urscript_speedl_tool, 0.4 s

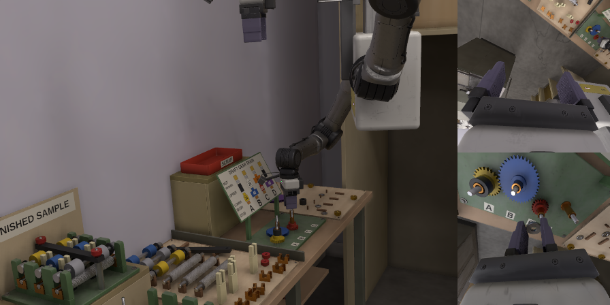R 181 646 1815, 0 100 0, -9 0 100, 25. L 59 27 1225, 0 100 0, 17 0 98, 94. Base. Camera 756, -2 23 97, 100 7 0

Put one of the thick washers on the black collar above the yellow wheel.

speedl(in_tool([0.125, -0.159, 0.007, 0.00, 0.00, 0.00]), a=5) # right
rq_move(255) # right
speedl(in_tool([0.000, 0.000, 0.000, 0.00, 0.00, 0.00]), a=5) # left
rq_move(0) # left
set_base([0.000, 0.000, 0.000])
